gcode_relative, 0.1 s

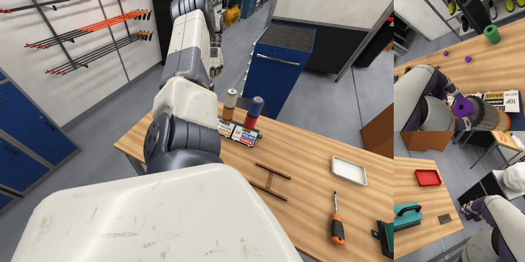R 611 -134 455, 0 0 -100, 100 0 0, 96, tips 15 -12 123, 21 106 124, 4 106 125, -13 107 122, -28 104 102. L 252 718 241, 0 0 -100, 22 98 0, 12, tips 16 -28 124, 15 -67 125, 7 -43 67, -10 -41 60, -21 -40 55. Base. Head 79 49. Camera 65 76 648, 13 64 -76, 98 -20 0

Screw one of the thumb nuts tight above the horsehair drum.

T2 G91 G1 X0.0 Y0.0 Z0.0 A-0.2 B-0.1 C-11.2 S0.0
T2 M100 (thumb) -0.2 2.1 0.5
T2 M100 (index) -0.2 -1.9 0.5
T2 M100 (little) -0.2 -0.1 -1.6
